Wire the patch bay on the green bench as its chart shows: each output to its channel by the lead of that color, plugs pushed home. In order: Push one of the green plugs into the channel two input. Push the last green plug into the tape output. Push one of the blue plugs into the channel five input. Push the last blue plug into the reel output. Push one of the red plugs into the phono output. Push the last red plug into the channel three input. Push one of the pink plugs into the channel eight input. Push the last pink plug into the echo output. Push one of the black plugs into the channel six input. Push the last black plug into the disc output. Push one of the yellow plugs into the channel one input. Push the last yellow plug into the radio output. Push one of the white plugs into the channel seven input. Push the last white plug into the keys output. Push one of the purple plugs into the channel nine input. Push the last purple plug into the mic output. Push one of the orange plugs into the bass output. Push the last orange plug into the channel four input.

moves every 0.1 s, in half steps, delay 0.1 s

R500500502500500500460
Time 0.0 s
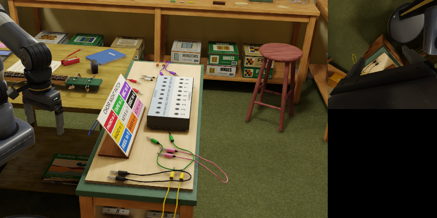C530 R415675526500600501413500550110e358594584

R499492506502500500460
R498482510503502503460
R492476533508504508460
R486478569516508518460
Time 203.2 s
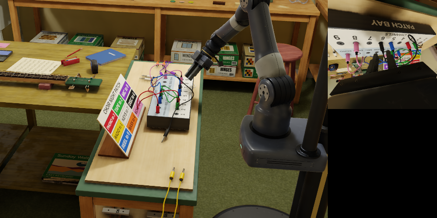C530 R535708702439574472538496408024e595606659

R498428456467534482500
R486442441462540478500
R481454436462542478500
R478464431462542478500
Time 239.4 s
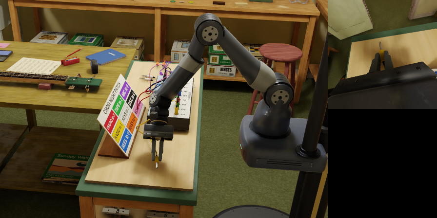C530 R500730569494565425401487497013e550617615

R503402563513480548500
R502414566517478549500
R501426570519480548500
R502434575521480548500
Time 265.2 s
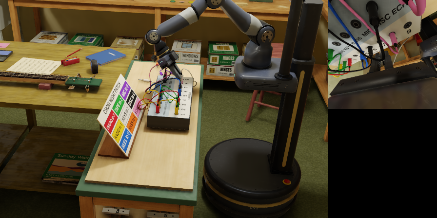C530 R526718709559576472544500590013e560631752

R501508502
hold
hold
hold
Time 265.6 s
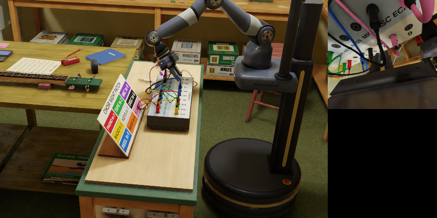C530 R526720709559576472544500590013e560632751

R504506501
R504514501
R502518500
R501520502
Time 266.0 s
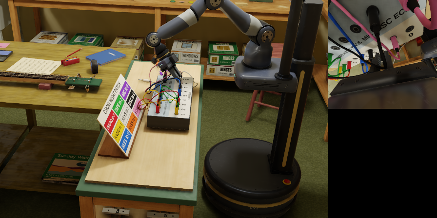C530 R527722709559576471544500590013e559633751

R501526502
R501526502
R501528502
R504530501
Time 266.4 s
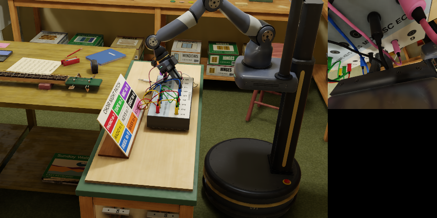C530 R526725709559575471544500590013e558634751

R504526501
R504524501
hold
hold
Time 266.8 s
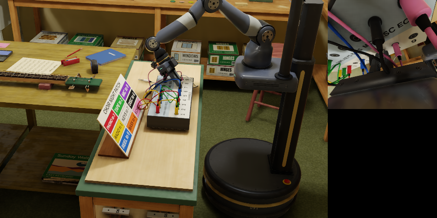C530 R526726709560575471544500590013e557636751

hold
R504516501
R504508501
R504502501
R504496501
R504494501
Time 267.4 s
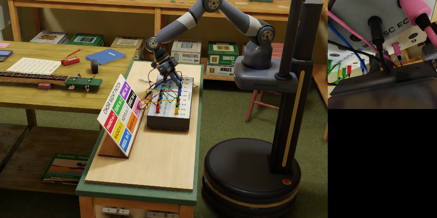C530 R526726709559575471544500590013e558635751

hold
hold
R504496501500500502511
R504498501
hold
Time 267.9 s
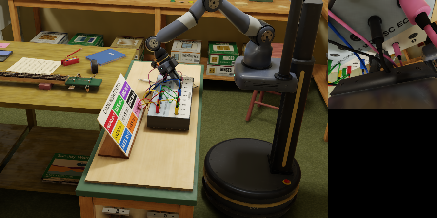C530 R527726709558576471544500590021e558634751

hold
hold
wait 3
R495488505
R488476509
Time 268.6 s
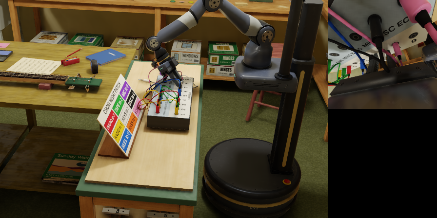C530 R526726709558576471544500590024e558634751

R474456516501500502500
R462438522504500509500
R453418526508500518500
R450406531512498527500
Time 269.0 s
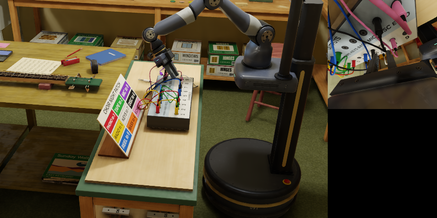C530 R518713713553581474544500590024e560630754

R452410546516496537500
R456424564520494546500
R457448578523492553500
R459474587522490556500
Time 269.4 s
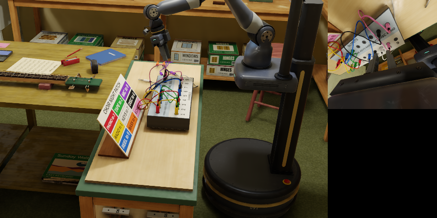C530 R507697725524596488540501592024e571617758

R459508589520490554500
R459536589521492552500
R466568574520494546500
R474588560517494541500
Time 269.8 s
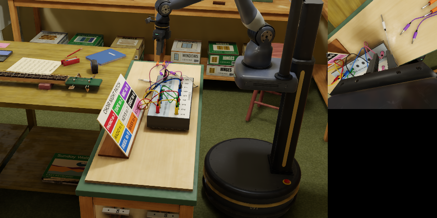C530 R498704743487599503534502594024e579609763

R479602546514494536500
R486604536512494529500
R492598527509496523500
R494582517505498515500
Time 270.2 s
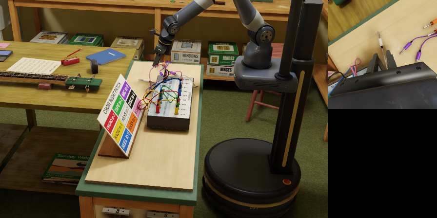C530 R494726752465593511530500595024e574613762

R498562510504498511500
R501546506
R503524503
R503512503500500502500
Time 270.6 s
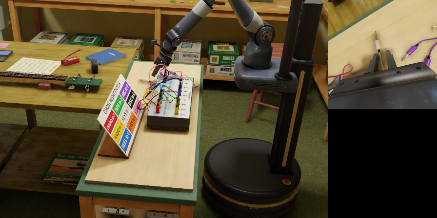C530 R493736753460591512530500596024e569618761

hold
hold
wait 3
R494500501
R484502500500502500500
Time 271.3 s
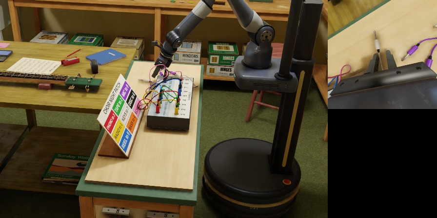C530 R494737753459591512530500596024e569618761

R473508502500506500500
R467512502500508500500
R469518501500506500500
R475522500500506500500
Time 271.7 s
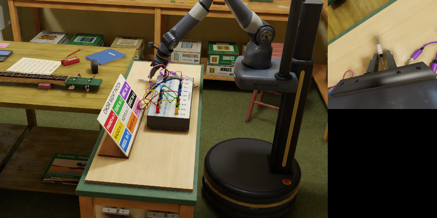C530 R487739753460591514533500594024e564623760

R485518501
R494510501
hold
hold
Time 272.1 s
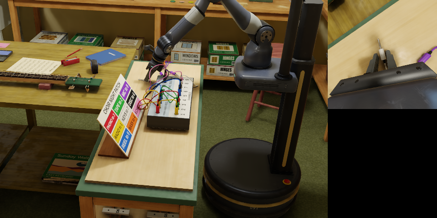C530 R484743753461591515535500593024e562626759

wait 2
R501500502
hold
R501500502
R502500500
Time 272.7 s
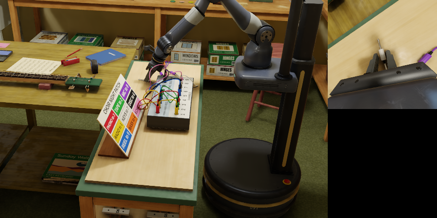C530 R484743753461591515535500594024e561626759

R502502500
hold
R501500502
R501500502
hold
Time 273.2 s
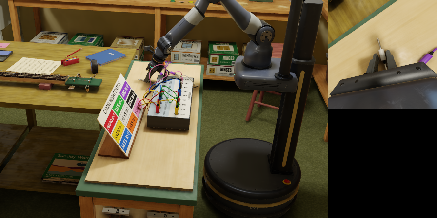C530 R484743753461591515535500594024e561627759

hold
R502498500
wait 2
R501502502
R501504502
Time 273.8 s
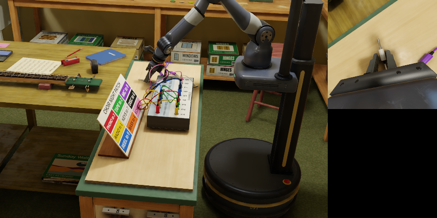C530 R484744753461591515535500594024e561627759

hold
R502500500
R502500500500500500476
hold
